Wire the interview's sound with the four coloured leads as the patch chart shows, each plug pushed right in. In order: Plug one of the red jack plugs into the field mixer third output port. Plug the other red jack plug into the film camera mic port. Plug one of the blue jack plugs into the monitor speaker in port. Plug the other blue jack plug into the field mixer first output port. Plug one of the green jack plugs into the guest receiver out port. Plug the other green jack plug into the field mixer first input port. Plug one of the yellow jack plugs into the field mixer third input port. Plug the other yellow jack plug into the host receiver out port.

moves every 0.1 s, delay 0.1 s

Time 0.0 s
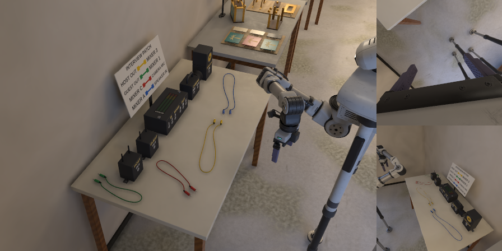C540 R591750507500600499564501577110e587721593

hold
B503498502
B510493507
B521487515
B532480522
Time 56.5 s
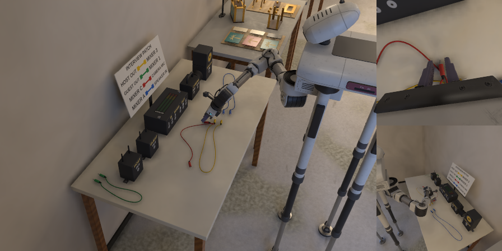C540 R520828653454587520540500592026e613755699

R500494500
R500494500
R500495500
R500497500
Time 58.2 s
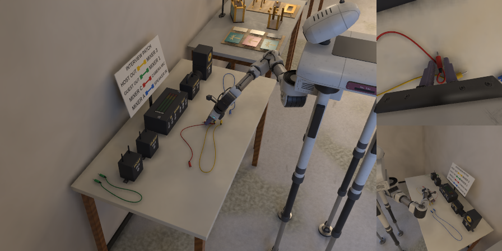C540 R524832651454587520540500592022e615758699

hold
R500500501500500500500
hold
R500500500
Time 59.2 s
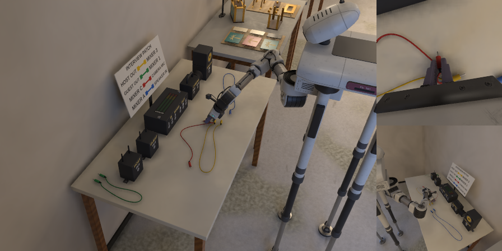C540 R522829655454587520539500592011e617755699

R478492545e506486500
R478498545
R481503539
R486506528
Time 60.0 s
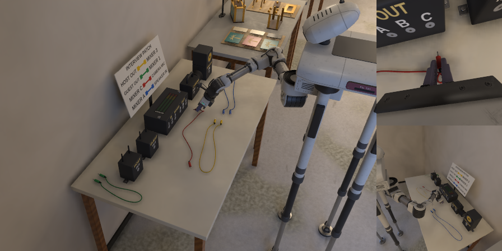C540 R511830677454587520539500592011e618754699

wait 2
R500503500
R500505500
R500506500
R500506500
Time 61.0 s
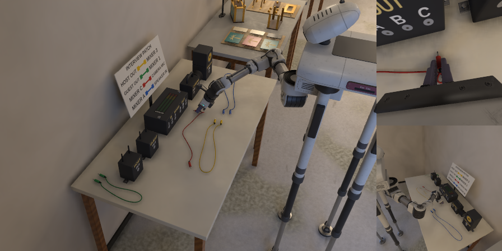C540 R511833677454586520539500592011e618756699

R500509500
R500510500e496501501
hold
hold
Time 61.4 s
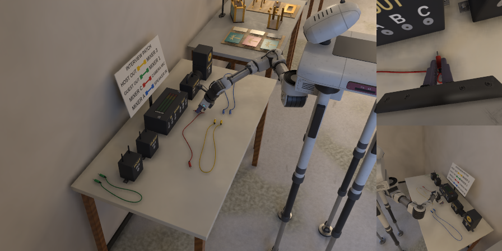C540 R511833677453586521539500592011e618756699

hold
R499506500499500499508
hold
hold
hold
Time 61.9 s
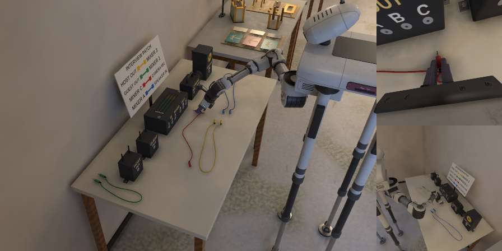C540 R511833677453586520539500592011e618756699

hold
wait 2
R498503500500500499490
R498502500
hold
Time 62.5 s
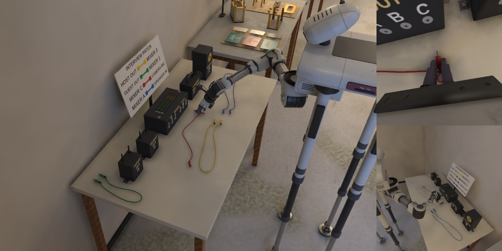C540 R511834677454587520539500592011e618756699

R499501501
R498496501500500501500
R496490501501500502500
R492483500502500505500
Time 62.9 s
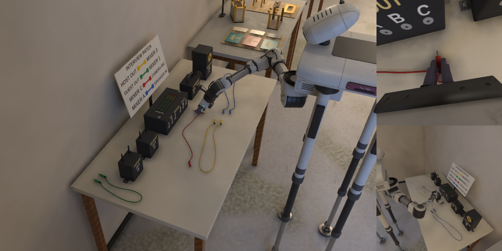C540 R511833677454586520539500592011e618756699

R487480501503500508500
R486483501503500508500
R488489500503500507500e499502501
R493494500e498501500
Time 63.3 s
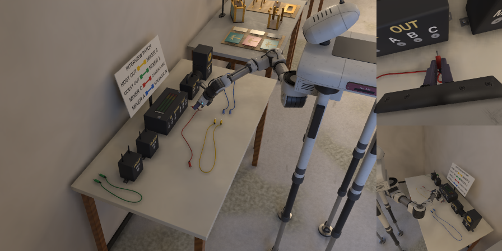C540 R506826678446581523540500592011e618756699

R498498500501500502500e500499500
hold
hold
R499500500
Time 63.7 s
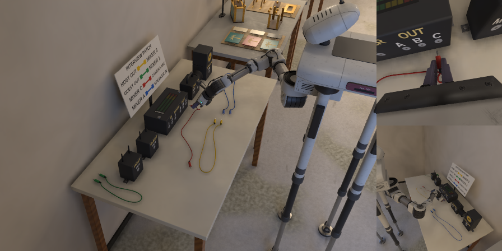C540 R505825678443579524540500592011e618755699

R498500502
R497500504
R497500504
R496499504
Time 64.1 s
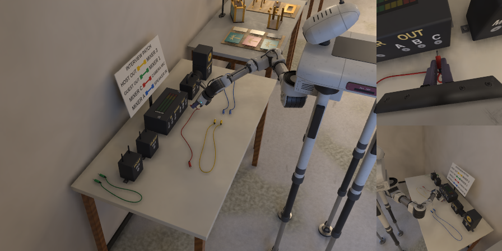C540 R504825678443579524540500592011e618755699

R496499504
R496499505
R497499505
R497499504
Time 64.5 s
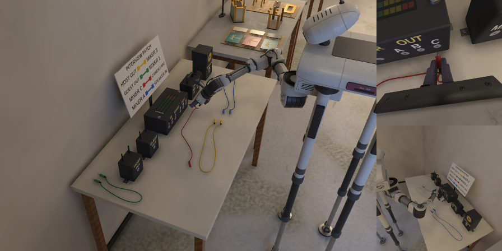C540 R502824680443579524540500592011e617755699

R496500503
R495500502
R494500502
R494500502
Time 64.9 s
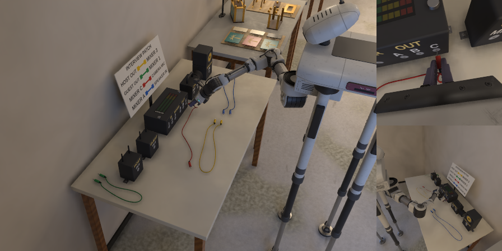C540 R501824681443579524540500592011e616755699

R495500503
R495500503
R494499504
R493499504
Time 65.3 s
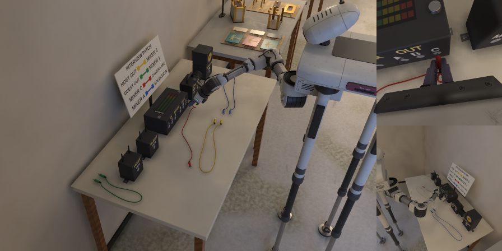C540 R499824682444579524539500592011e614755699

R492500504
R491500505
R492500504
R491500505e494499499
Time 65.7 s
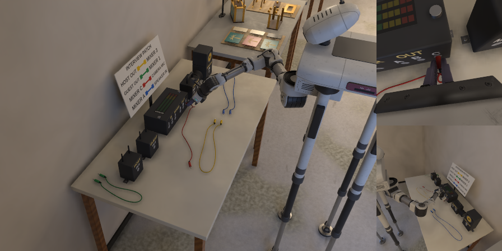C540 R498824683444580524539500592011e613755699

hold
hold
hold
R496500502
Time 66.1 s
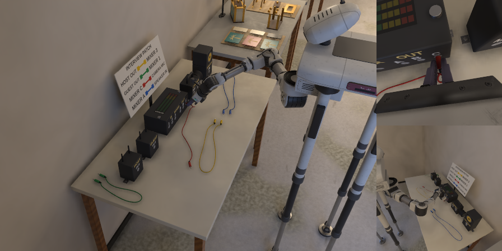C540 R497824683445580524540500592011e612754699

R500500500
hold
R500500499
hold
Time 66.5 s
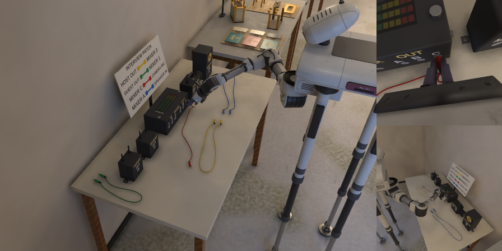C540 R497824683444579524540500592011e613755699

hold
R500500500500500500515
hold
hold
R500500500
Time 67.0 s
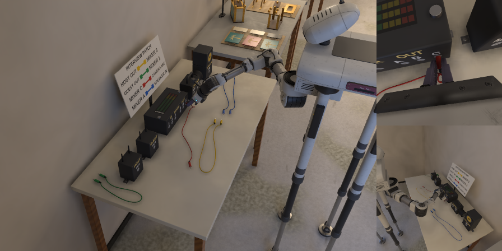C540 R497824683444579524540500592017e613755699

hold
hold
R502494499
R506484497
R510477488500496500500e509482500
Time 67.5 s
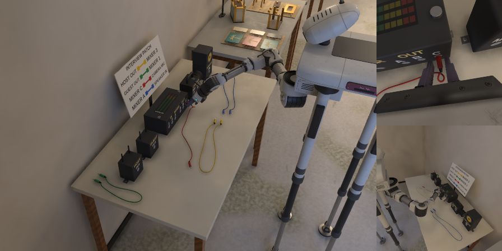C540 R498823682444579524540500592026e613755699

R511478475500488500500e512478500
R509483459500479499500
R505488445499471498500
R503493436499466497500
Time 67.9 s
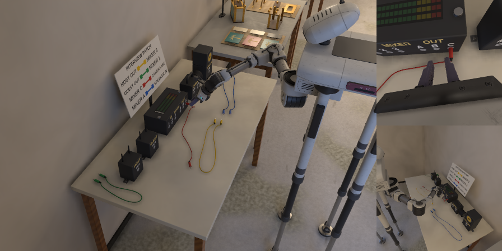C540 R502814667440580509514500599026e617746699

R501495434500464498500e485485496
R499497434500463498500e478485495
R498499435500463498500
R497501436500464497500
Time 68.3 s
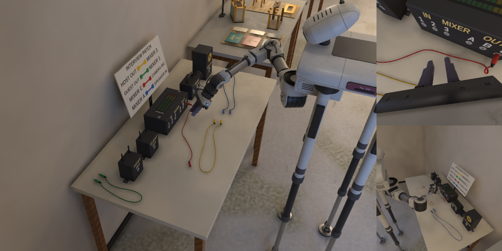C540 R503813640446582479464500593026e609741697

R497502436501464498500e462510493
R497503435502463498500e458513491
R497504435502463498500e452517486
R497507435502464498500e448521481
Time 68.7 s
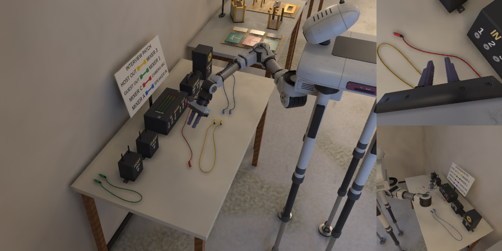C540 R502814614466584458422500563026e592746693

R497508436502464499500e448522477
R497509437502464500500e445523470
R497511438502464500500e445521464
R497514443502468500500e449517461
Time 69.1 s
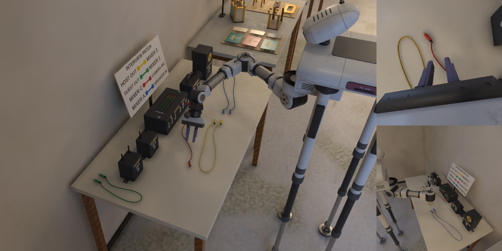C540 R501817588491586449401500517026e570755681

R497518452502473500500e458518462
R497516465501480500500e469516468
R499517477501487500500e481513478
R500516488501493500500e490510488
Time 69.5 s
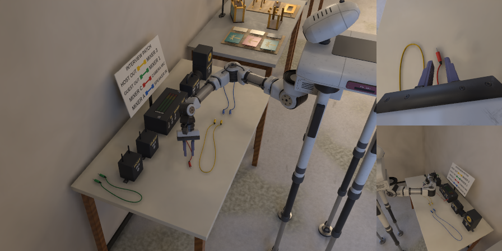C540 R500824573507586450401501488026e558760670

R499507496e496503495
hold
hold
hold
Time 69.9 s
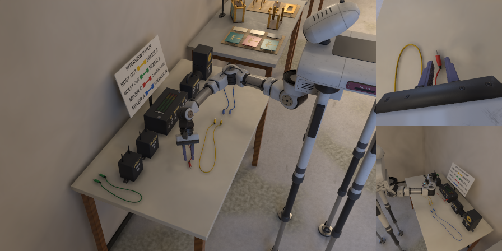C540 R500826571508587451401500484026e555762667

hold
R502505498500498500500
R503510497500496500500
R503513497500496500500
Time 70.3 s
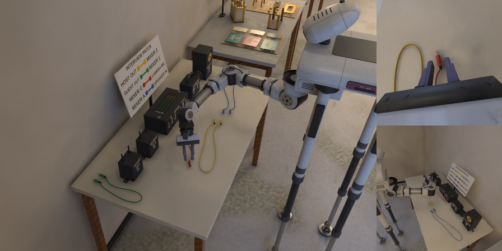C540 R500828571509587451402500482026e555763666

R502512498
R501510499500499500500
R500508500
R499506501
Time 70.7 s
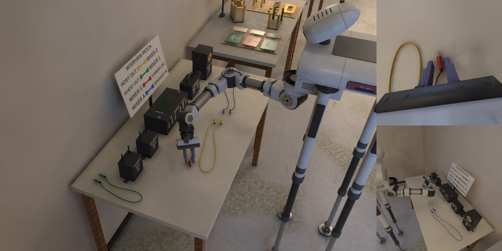C540 R501833570511587451402500479026e555766665

R500505500
hold
hold
R500502500500500500475
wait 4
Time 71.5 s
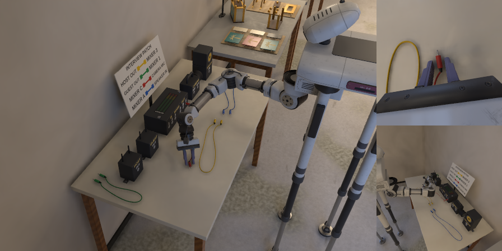C540 R501834570511587451402500479026e555767665

hold
hold
hold
hold
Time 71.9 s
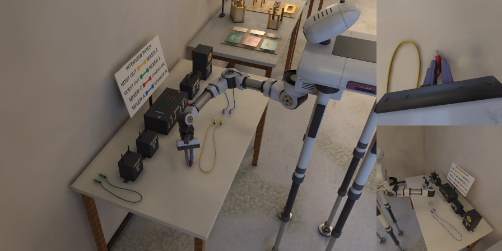C540 R501834570511587451402500479011e555767665

hold
R500492499e499492501
R500483501500501501500e501488504
R503477513500507500500e511483516
R506477529499514500500e524484528
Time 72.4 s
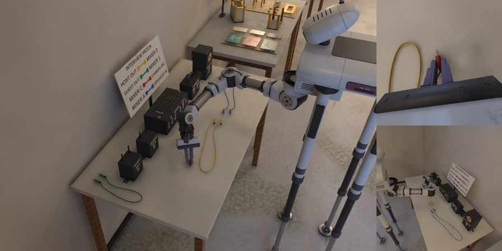C540 R501831570510587451402500480010e555765666

R509482545499521500500e538484539
R510485554500525500500e546481542
R512490559500527499500e552482541
R512490561500528499500e554481535
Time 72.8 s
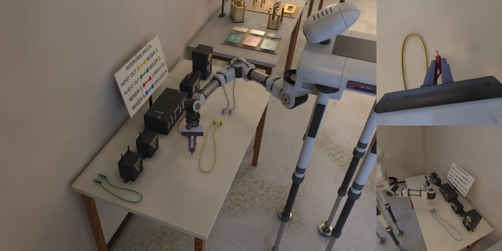C540 R504823586496587450400499506010e568757680

R511490562500529500500e557480531
R512494561500529500500e556482525
R511494562500529500500e554481519
R512495563500529500500e553481514
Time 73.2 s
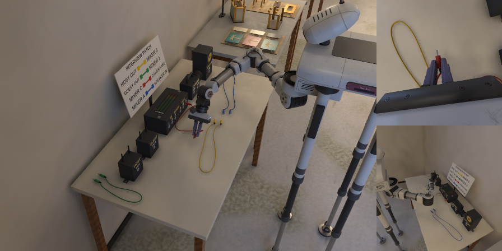C540 R509819611477586455411500546010e591750693

R511495563500530500500e550483510
R511496563500530500500e547483506
R510497564500530500500e543484503
R511498565500530500500e539485500
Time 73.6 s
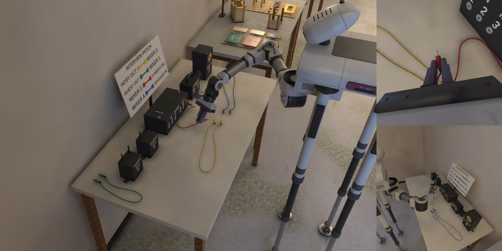C540 R513817637461586469438500578010e613742698

R510498565500530500500
R510500565501530500500
R509501565501530500500e524493498
R508503566500530500500e518495498
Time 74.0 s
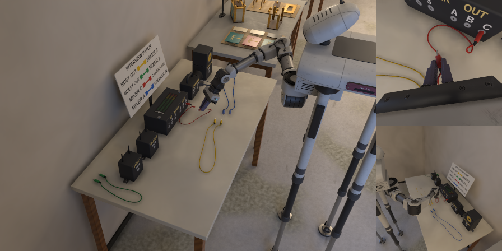C540 R517817663451586488476500597010e628738698

R507505566500530500500e512499499
R505507564500529499500e506502500
R502509557501526500500e499505501
R500512547501521500500e495508502
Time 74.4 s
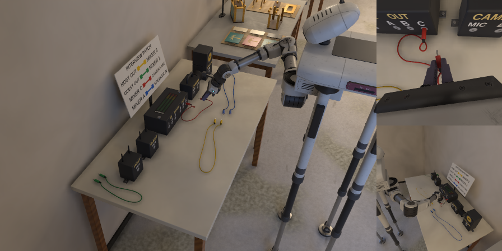C540 R519818690451587508518501598010e633737697

R497513532500514500500
R495513519500508500500
R496509509
hold
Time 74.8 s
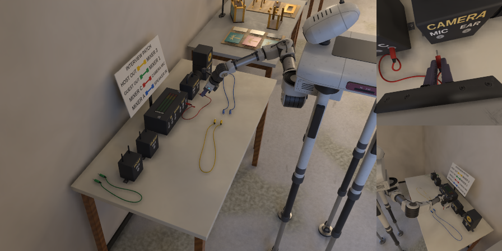C540 R518824705454587520540500592010e630742698

hold
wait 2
R499500500
R498500501
R497500503
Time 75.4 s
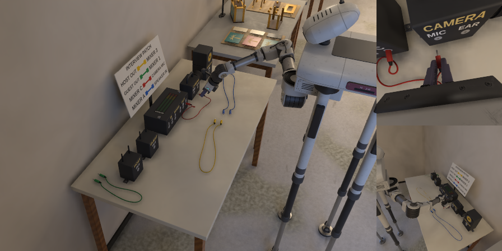C540 R518824705454587520539500592010e630742698

R497499504
R497499504
R497499504
R497500504
